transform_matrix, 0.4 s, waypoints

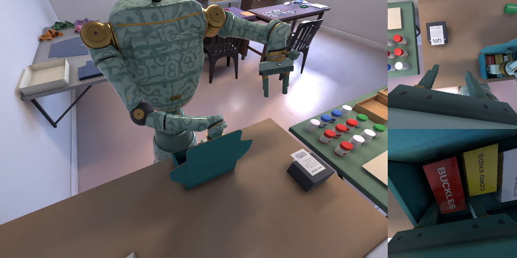R 427 66 23, 0 1 -100, -2 -100 -1, 64. L 443 320 310, 44 -6 -90, -31 -95 -9, 64. Base. Camera 837 -214 723, -63 28 -72, 43 90 -2
right matrix: 1.000 -0.023 0.000 0.427 -0.023 -1.000 0.013 0.066 0.000 -0.013 -1.000 0.023; gripper: 0.064
left matrix: 0.844 -0.308 0.439 0.443 -0.316 -0.947 -0.058 0.320 0.433 -0.090 -0.897 0.310; gripper: 0.064
base: 0.000 0.000 0.000

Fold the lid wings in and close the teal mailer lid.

right matrix: 1.000 -0.023 -0.003 0.426 -0.023 -1.000 0.017 0.066 -0.003 -0.017 -1.000 0.088
left matrix: 0.368 -0.881 0.299 0.474 -0.882 -0.432 -0.189 0.266 0.295 -0.194 -0.935 0.298
